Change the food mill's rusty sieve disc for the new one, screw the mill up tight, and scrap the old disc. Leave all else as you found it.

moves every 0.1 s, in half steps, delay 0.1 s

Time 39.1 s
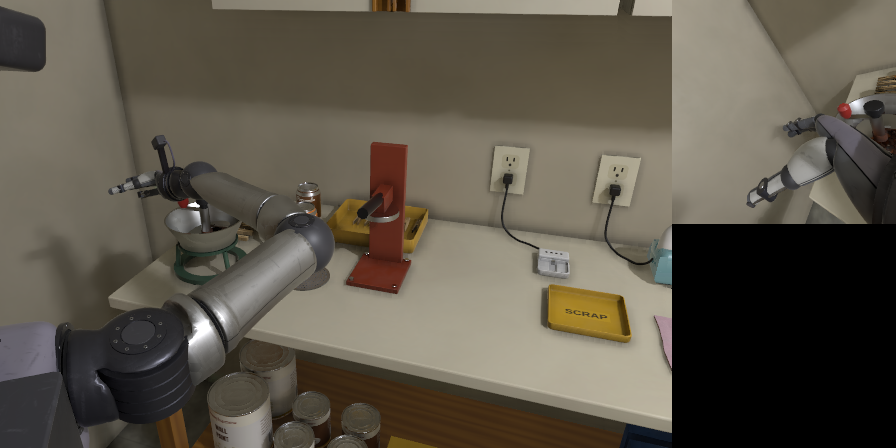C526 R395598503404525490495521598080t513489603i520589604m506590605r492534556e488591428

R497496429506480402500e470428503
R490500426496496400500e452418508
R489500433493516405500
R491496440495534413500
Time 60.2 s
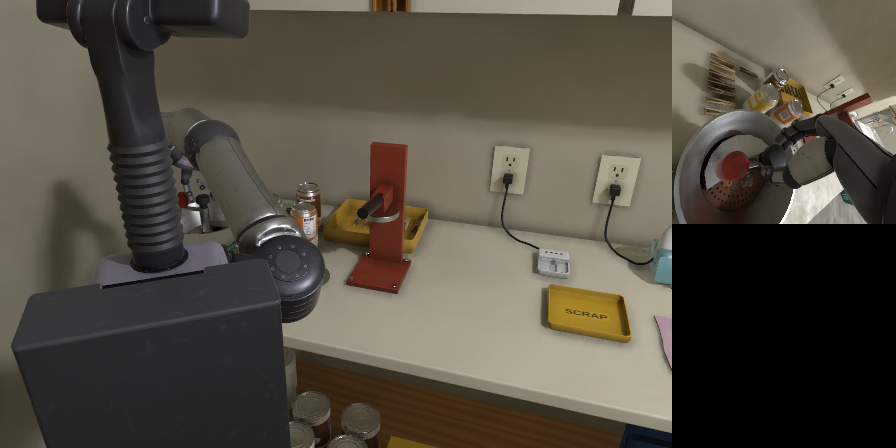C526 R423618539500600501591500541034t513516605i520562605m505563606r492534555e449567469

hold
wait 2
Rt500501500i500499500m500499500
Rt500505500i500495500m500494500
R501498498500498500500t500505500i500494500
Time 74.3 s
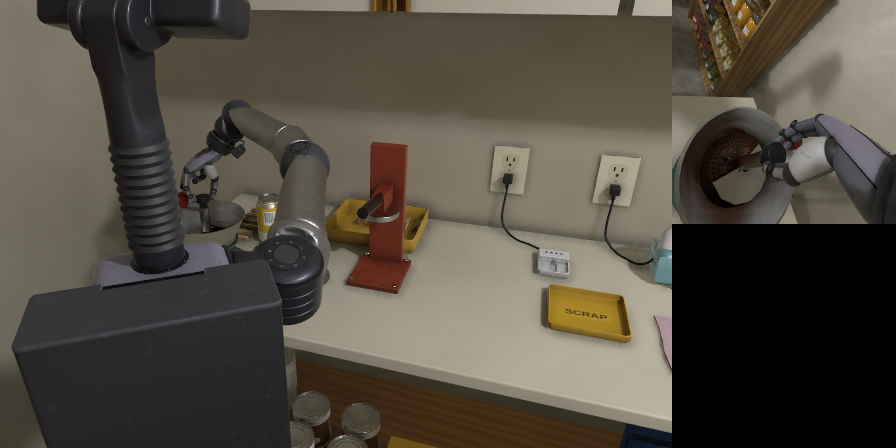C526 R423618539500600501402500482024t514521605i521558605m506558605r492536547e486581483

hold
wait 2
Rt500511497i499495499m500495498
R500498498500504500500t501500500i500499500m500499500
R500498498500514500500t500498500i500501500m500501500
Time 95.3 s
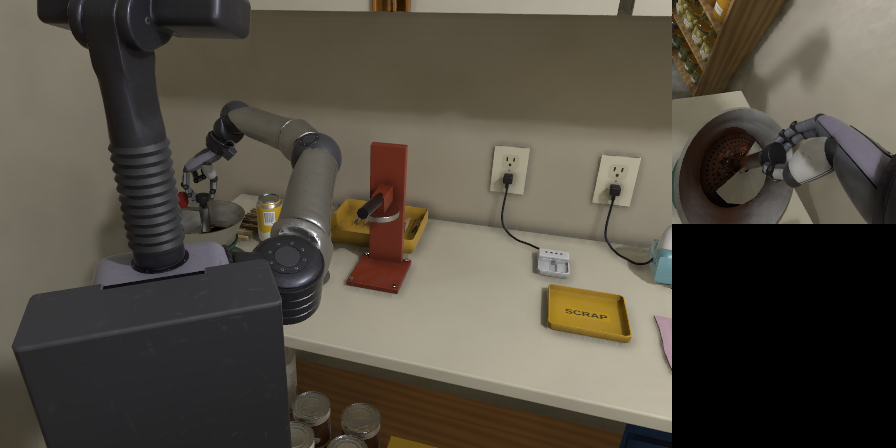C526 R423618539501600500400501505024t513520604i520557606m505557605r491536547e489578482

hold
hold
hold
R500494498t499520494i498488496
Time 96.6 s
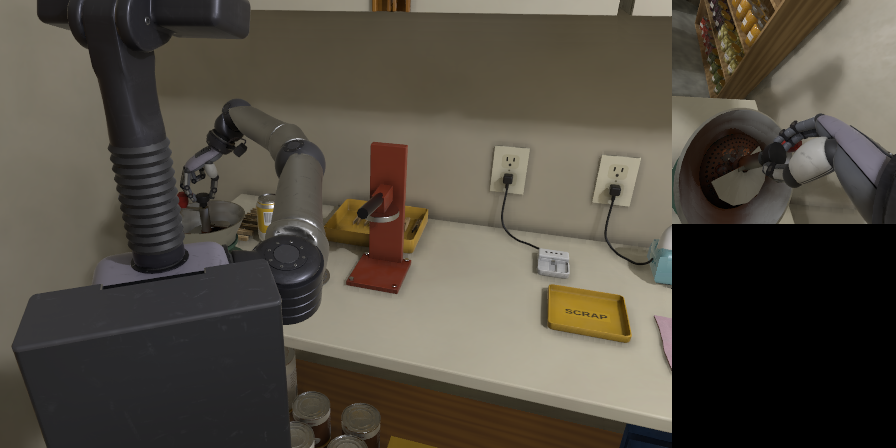C526 R423618539500600500402500480025t513520604i520558606m505558606r491536547e484581483

R501498498501558498500t500497500i499503500m500503500
R500498498502590500500t500496500i500503500m500503500
R499498496500610500500t500497500i500503500
R499498494500610502500e549430463
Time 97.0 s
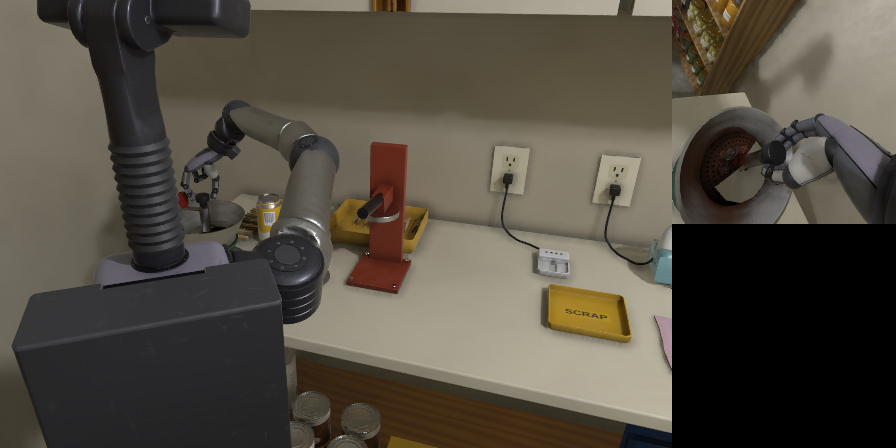C526 R423618539501600500400501507032t513517604i520562606m505561606r491536547e492577482

R499498494501580504500r500499502
R497498495501546504500i499500500r500499504
Rt500501500r500498505
Ri500499500r500499505
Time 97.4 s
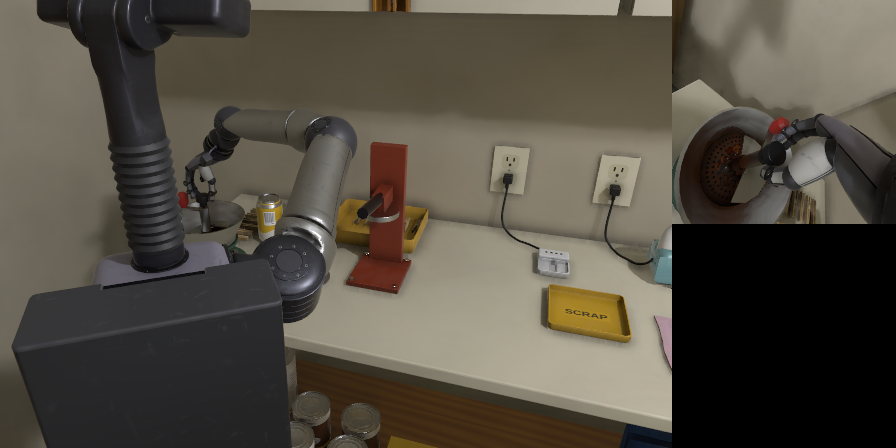C526 R423618538500600501415500552035t513515604i520564606m505562606r491535549e498568477

Rr500499504
hold
Rt499504500i500495500m501495500
R498498499t499505500i500494500m501494500
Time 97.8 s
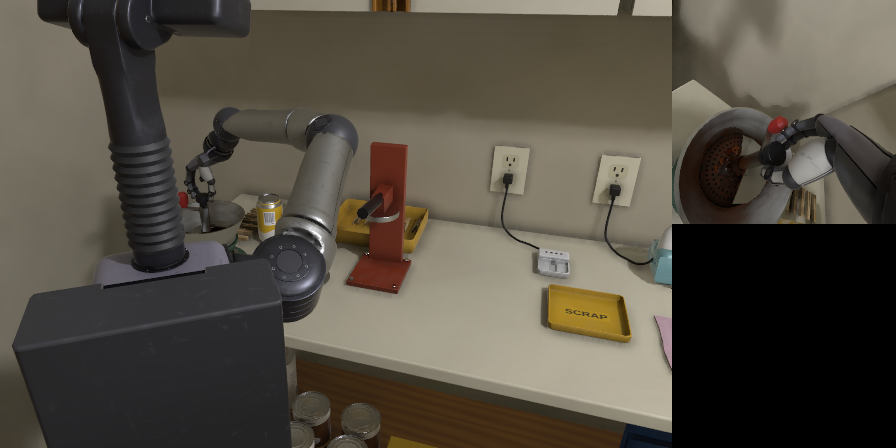C526 R423618538500600500416500555034t513516604i520563606m505562606r491533555e498568477

R498498499500498500500i500494499m500494499
R498498499500494500500t500504500i500499499m500499499
R500498498500488500500t501507499i499495499m500496498
R500498498500476500500t501514496i499492498m500492497r500501498
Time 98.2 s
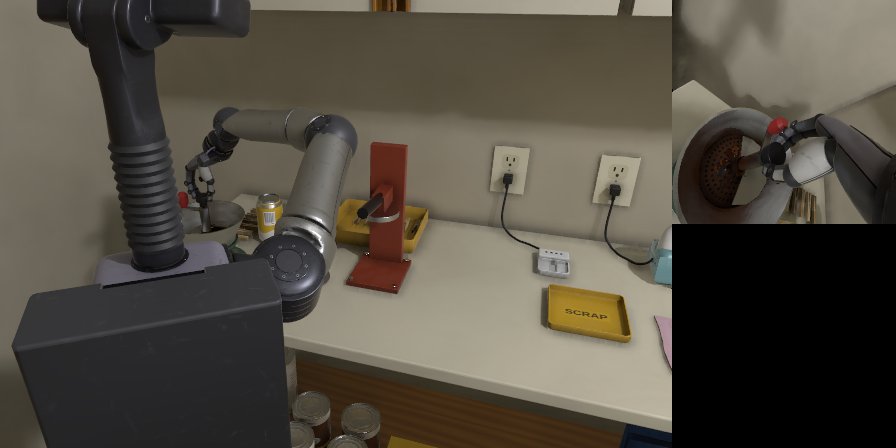C526 R423618539500600500416500554027t512519605i520559605m505559606r491533555e498568477

R500498498500460500500t502520494i498488497m499489496r500500497
R497498497500434500500t501519494
R499498496500412500500m500490497r500500498
R499498496500400500500r500500498
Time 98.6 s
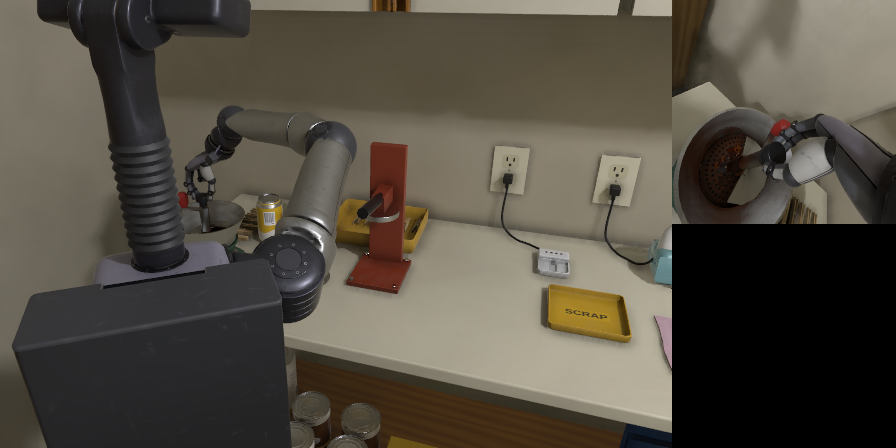C526 R423618539500600500407500537024t513521604i520558605m504557605r491534552e497572479

R498498499500402500500r500500498
R499496496500428502500
R499494496500458502500t501518494r500501498
hold
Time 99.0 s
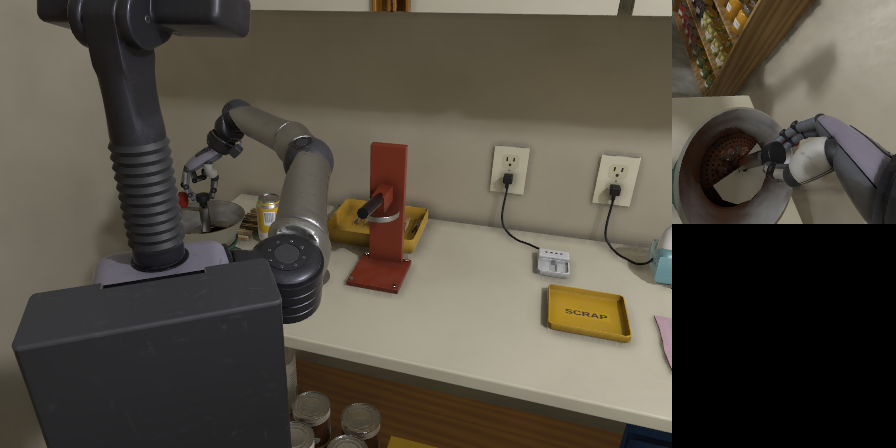C526 R423618539500600500401500487024t513521604i520558605m505557605r491534550e486580483

hold
Rt501519495r500501498
hold
hold
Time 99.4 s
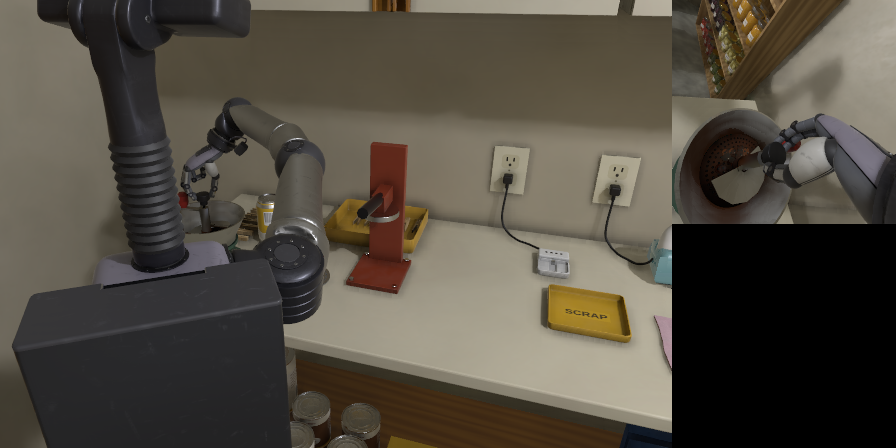C526 R423617539500600500402500480024t513520604i520558605m505557605r491535548e484581483

hold
Re500508502
Re503516503
Re503524505
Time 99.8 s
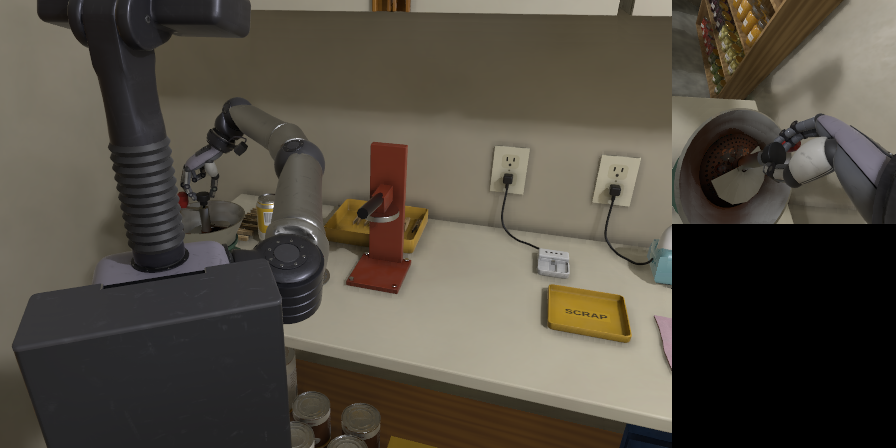C526 R423617539500600500402500480024t512520604i520558605m505557605r491535547e483581483

hold
Re503526503
hold
hold
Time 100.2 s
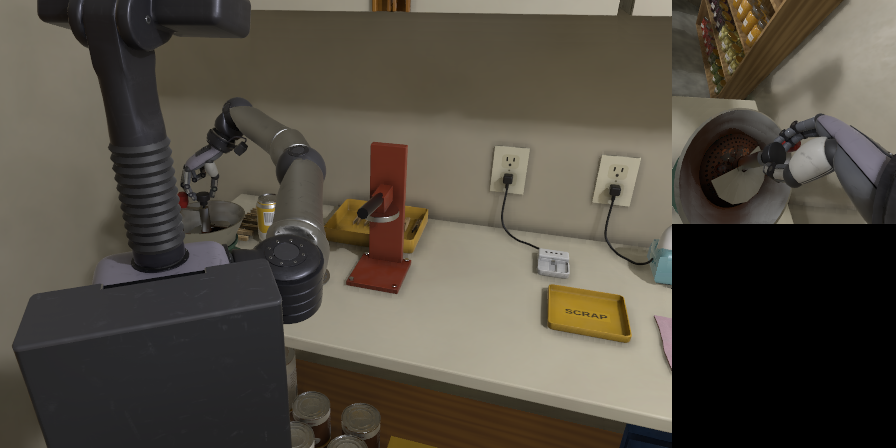C526 R423617539500600500402500480024t512520604i520558605m505557605r491535547e484584484

hold
hold
hold
R499496496
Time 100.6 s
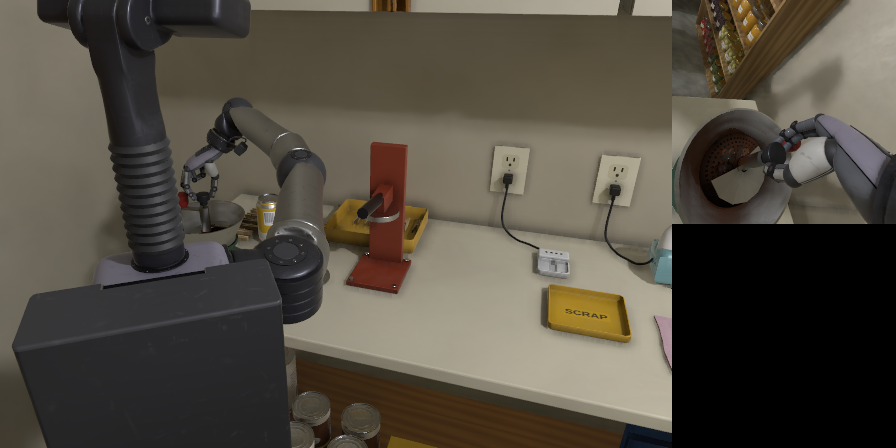C526 R423617539500600500402500480024t512520604i520558605m505557605r491535547e484586484

R499486496500502500500t501518495i499490498m500491497r500501500
R499476496500506500500i499491498m500492497
R499474496500512500500t501517495
R501478496500518500500
R503484495500524500500t501516496
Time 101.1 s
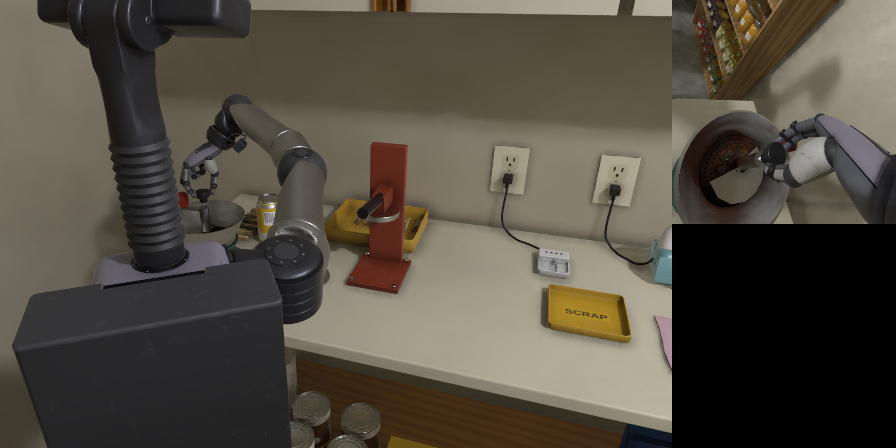C526 R423615539500600500402500482024t512520604i520557605m505557605r491536547e485584484

R506488492500526500500
R509490487500528500500i499492498
R513492484500532500500m500493498
R521492476500540500500
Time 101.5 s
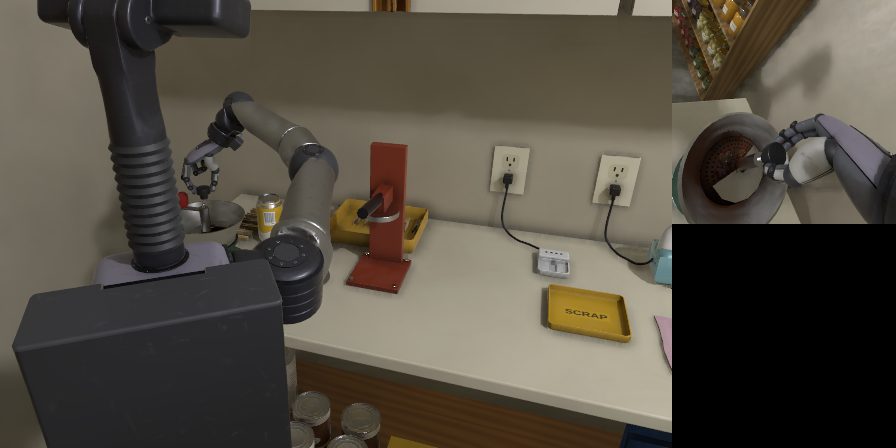C526 R424613538500600500400500494024t512520604i520557605m505557605r491536547e491583483

R533496465500548500500
R553504450502558500500e616486459
R572512433500566500500e630488443
R580520423500572502500e630494433
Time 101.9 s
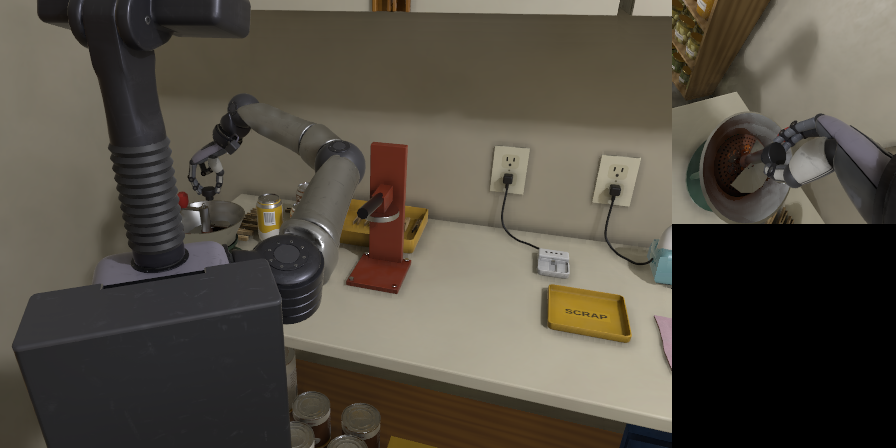C526 R429613534500600500402500520024t511520604i521557605m506558606r491536547e504580480

R579526421499576502500e618498427
R573532422499576502500t503516496e599506432
R567536430498578500500e580510439
R562542435500578500500
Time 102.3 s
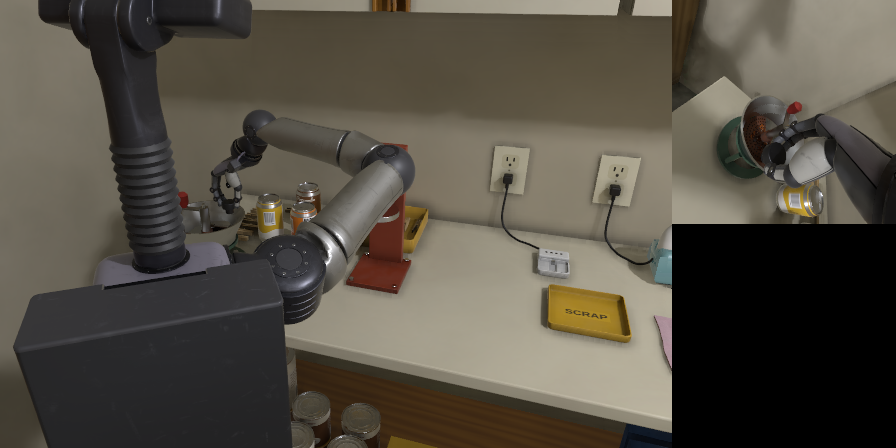C526 R441616524500600501415500553024t511520604i521557605m506558606r491536547e524580469

R559546440500578500500
R556552445500578500500
R553556450500578500500
R550566453500578500500
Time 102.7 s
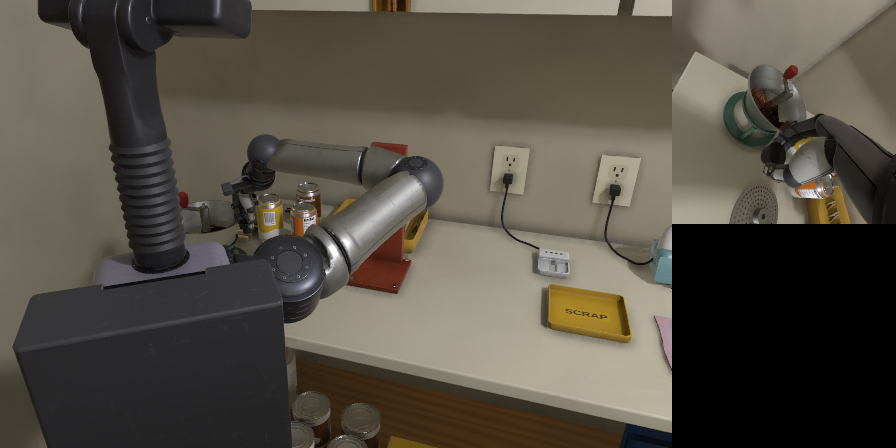C526 R453624513500600500449500586024t512520604i521557605m506558606r491536547e533582461

R548574453500578500500
R548584453500578500500
R547590455500576500500e500524508
R540586461500572500500e488526519
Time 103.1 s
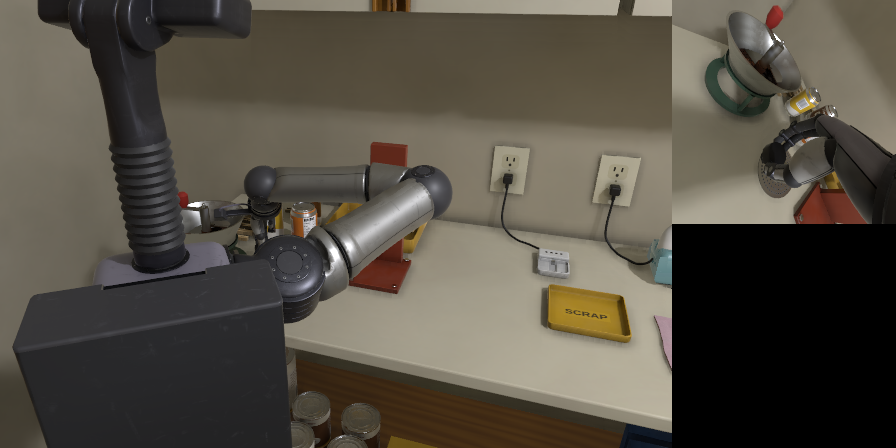C526 R460634506500600500484500599024t512520604i521557605m506558606r491536547e536585459

R532574469500566500500e482518525
R521560478502560500500
R513548484502552500500
R506540490500542500500
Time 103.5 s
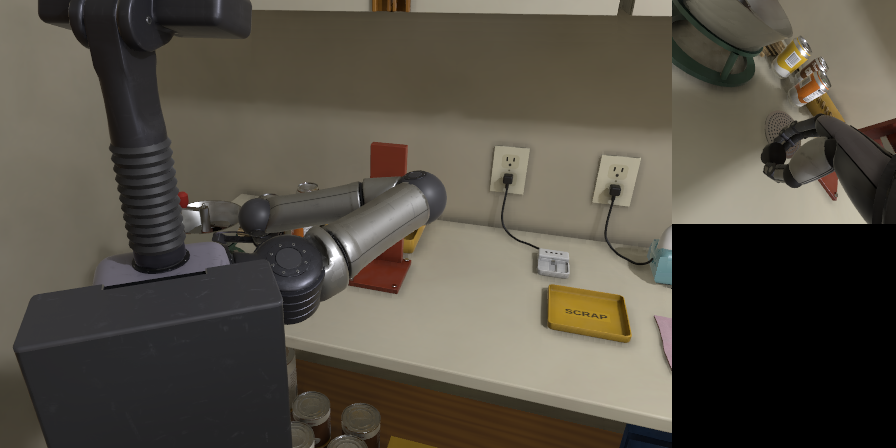C526 R467647501500600500523500597024t512520604i521557605m506558606r491536547e533588463

R503538495500530500500
R501538498
R500538498t503516496
R498526499
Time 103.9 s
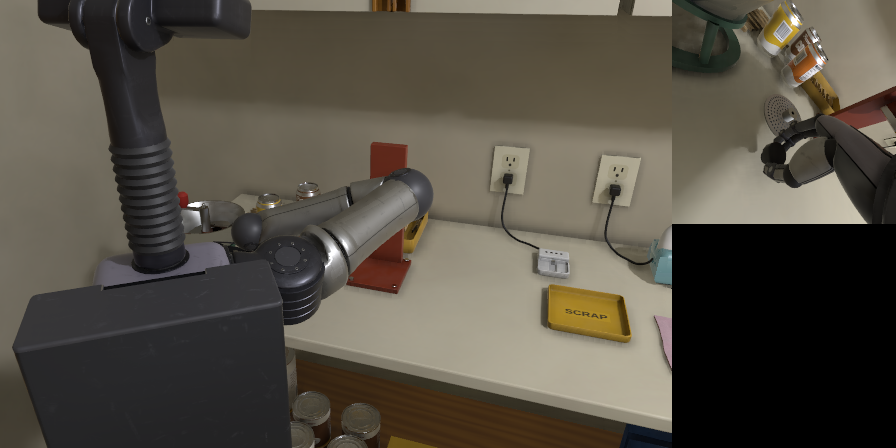C526 R468654499500600500544500590024t512520604i521557605m506558606r491536547e529589467

hold
hold
hold
hold
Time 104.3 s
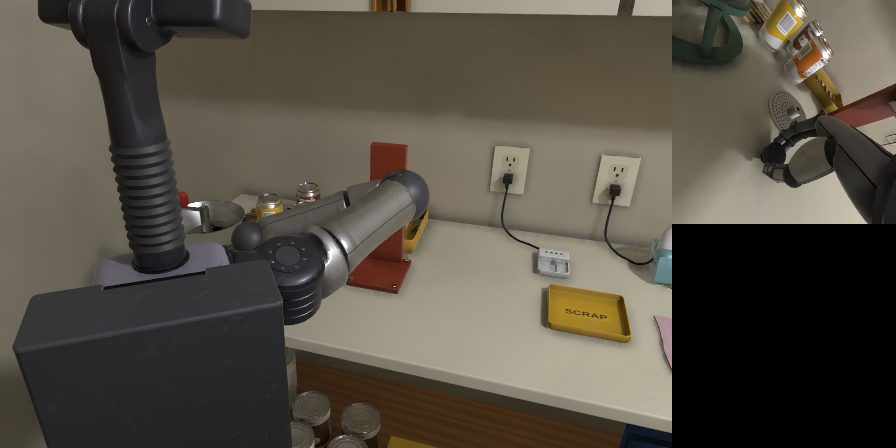C526 R468658499500600500546500589025t513520604i521557605m506557606r491536547e528590468

hold
hold
R498500500
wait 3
Rt502512497i499494499m500495499
Rt501504499i500498499m500498499
R500498498t500499500i500501500m500501500
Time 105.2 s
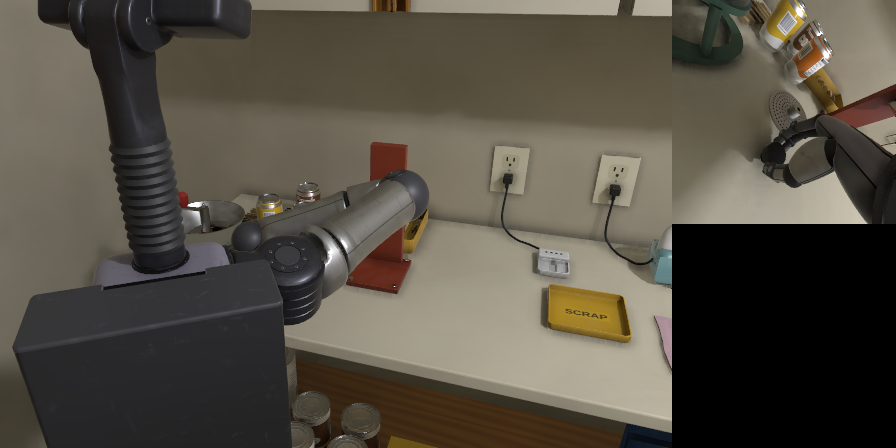C526 R468658499500600500546500589025t513520604i521558606m506558606r491536547e528590468

R500498498500502500500t500498500i500502500m500502500
Rt500497500i500503500m500503500
Rt500496500i500504500m500504500
Ri499504500m500505500r500499504
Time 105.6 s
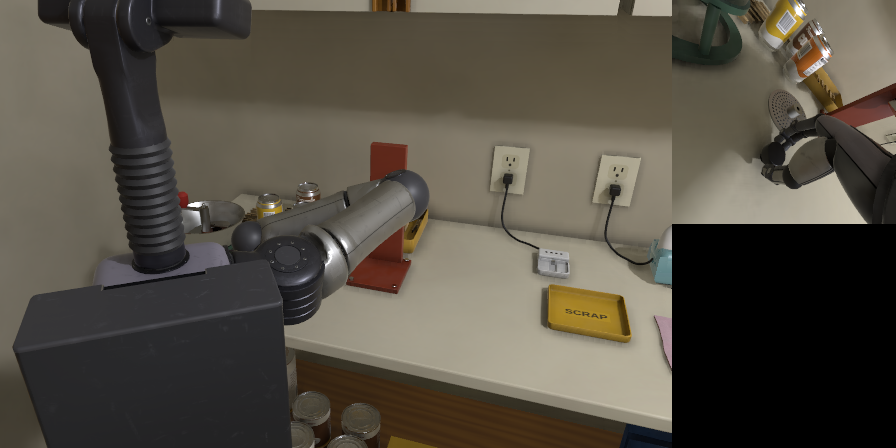C526 R468658499500600500547500588031t513517604i521561605m506560606r491536547e528590468

hold
Rr500499504
Rr500499504
Rr500499504
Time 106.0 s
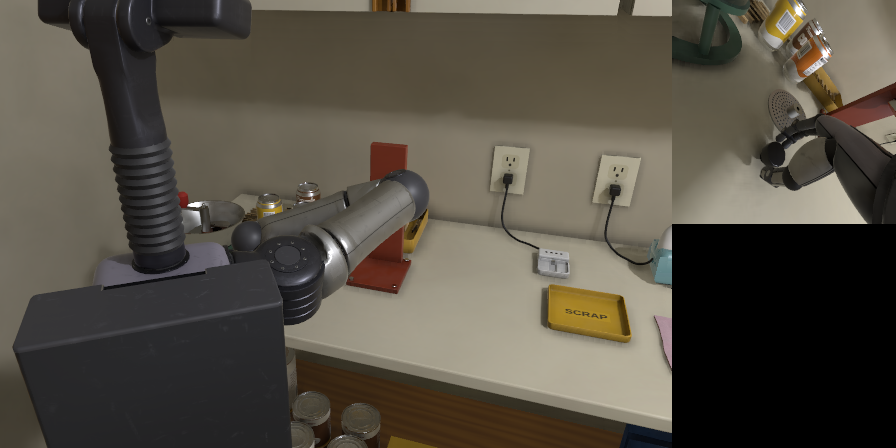C526 R468658499500600500547500588037t513514604i520564606m506565606r491535551e528590468

R498498500
R498496500
hold
R498492499
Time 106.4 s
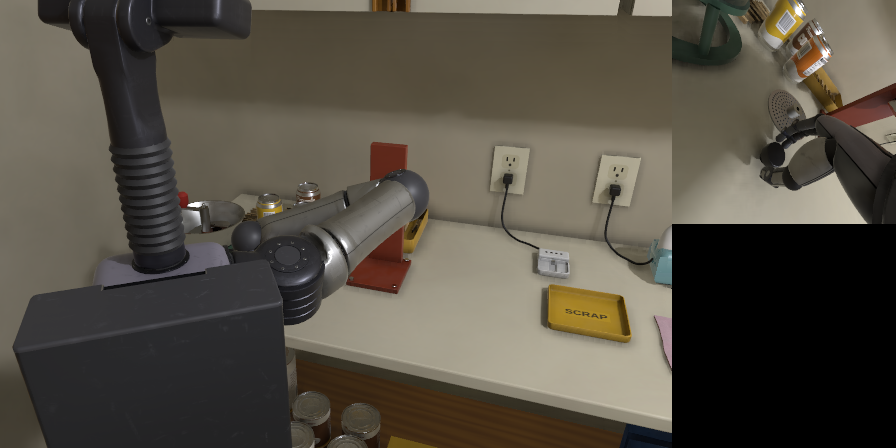C526 R468658499500600500547500588037t513514604i520564606m506565606r491534555e528590468

R500480498
R500464498
R498442500501498504500
R496422501504496507500
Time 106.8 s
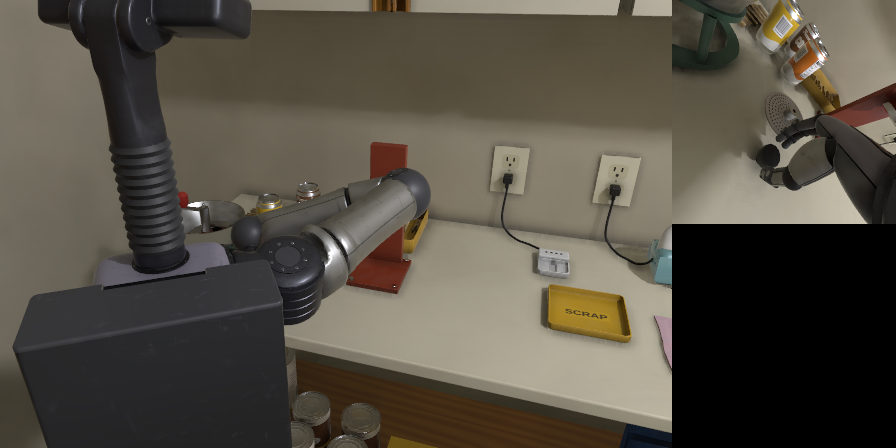C526 R468655499500600500547500588037t513514604i520564606m506565606r491534555e529589468

R486400510505492513500
R472386521508488517500e519480477
R452382541509488520500
R434388560510488522500
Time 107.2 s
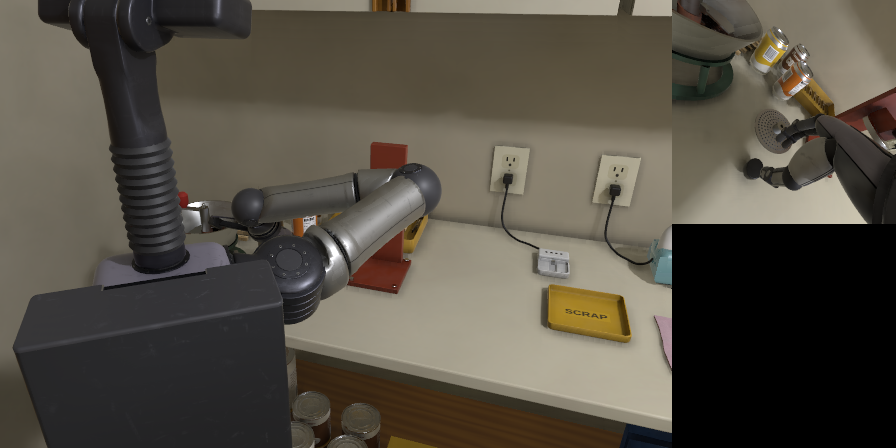C526 R466642501494600502544501590037t513514604i520564606m506565606r491534555e532585463

R415400575510488522500
R403412584507488521500
R397426590507488519500
R395438592506490517500
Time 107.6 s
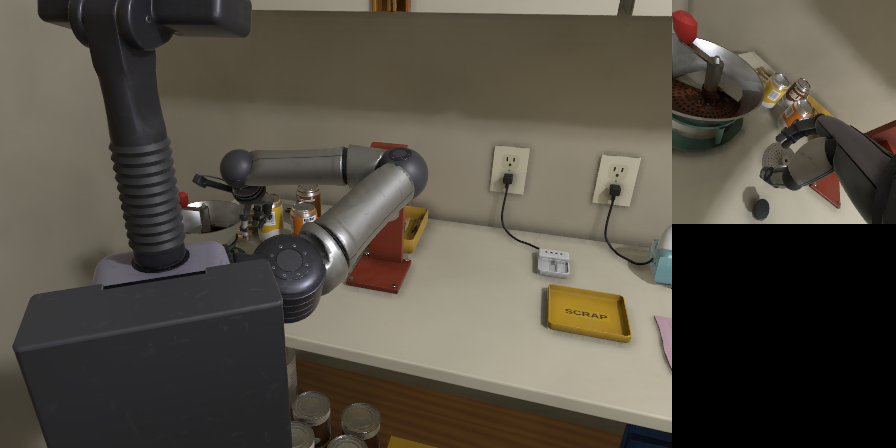C526 R452624513481598506537501593037t513514604i520564606m506565606r491534555e527579467

R398450589508492515500e416478545
R403458584507494513500e417486541
R414466575507494513500e426494535
R422474567507492513500e435498529
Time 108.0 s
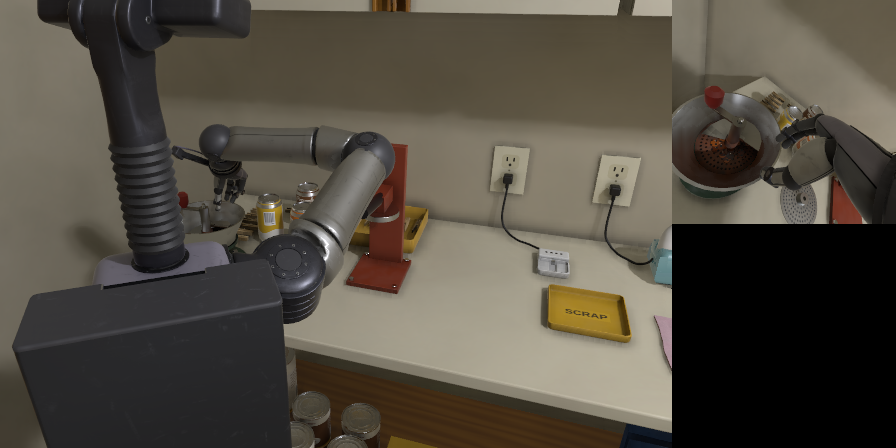C526 R436616528473596508532501595037t513514604i520564606m506565606r491534555e514575474

R434484558508492515500e450506523
R444496547508492515500
R463510532508492515500
R478520518505494511500
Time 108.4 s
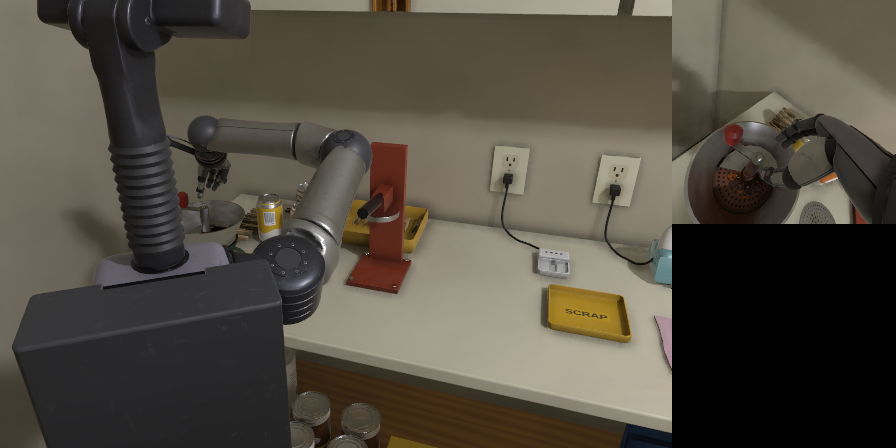C526 R427613536466594509529501596037t513514604i520564606m506565606r491534555e504575478

R489518507504496507500
R496512501
hold
hold
